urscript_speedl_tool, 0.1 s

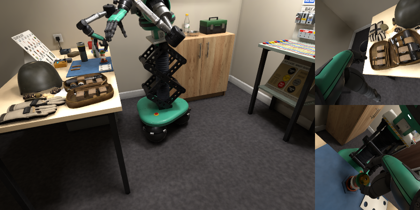R -462 339 1481, 1 100 -2, 90 0 44, 33, tips 15 22 124, 24 71 125, 6 71 125, -10 41 66, -21 39 59. L -230 175 1038, 0 100 -1, 69 1 73, 96, tips 15 12 123, 21 -106 124, 4 -106 125, -12 -107 122, -28 -104 102. Base. Camera 1207, -3 51 86, 100 5 0

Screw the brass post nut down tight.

speedl(in_tool([-0.002, -0.005, 0.003, 0.02, 0.03, -0.43]), a=5) # right
rq_move(184) # right
set_thumb([0.000, 0.000, 0.000]) # right
set_index([0.000, -0.011, 0.000]) # right
set_middle([0.000, -0.011, 0.000]) # right
set_ring([0.000, 0.000, 0.000]) # right
set_little([0.000, 0.000, 0.000]) # right
speedl(in_tool([0.000, 0.000, 0.000, 0.00, 0.00, 0.00]), a=5) # left
rq_move(0) # left
set_thumb([0.000, 0.000, 0.000]) # left
set_index([0.000, 0.000, 0.000]) # left
set_middle([0.000, 0.000, 0.000]) # left
set_ring([0.000, 0.000, 0.000]) # left
set_little([0.000, 0.000, 0.000]) # left
set_base([0.000, 0.000, 0.00])
